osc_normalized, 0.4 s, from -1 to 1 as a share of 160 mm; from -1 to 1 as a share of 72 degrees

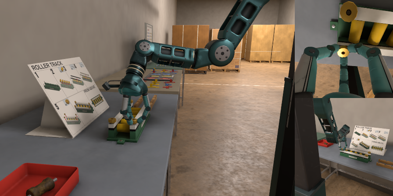R 533 94 78, -1 -1 -100, -49 -87 2, 21, tips 0 -20 151, 16 9 151, -15 9 151. Base. Camera 442 895 349, 5 -97 -23, -100 -5 0

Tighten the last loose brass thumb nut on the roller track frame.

[0.004, 0.001, -0.002, 0.000, -0.002, -0.443, 0.92, 0.000, 0.000, 0.000, 0.000, 0.000, 0.000, 0.000, 0.000, 0.000, 0.000, 0.000, 0.000]
